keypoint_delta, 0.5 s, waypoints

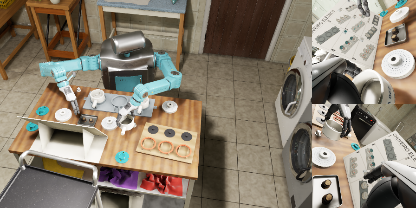R -463 1267 1204, 1 100 0, 53 -1 -85, 96, tips 15 -11 124, 22 104 125, 4 105 125. L -150 1322 1146, 1 100 0, 83 0 55, 85, tips 16 2 124, 21 -98 125, 3 -97 125. Base. Camera 1418, 2 72 70, 100 -2 0

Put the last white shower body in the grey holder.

R500500500t500500500i500501500m500499500 L450492684487500493513500510t501468499i499521502m500511500 B500500500
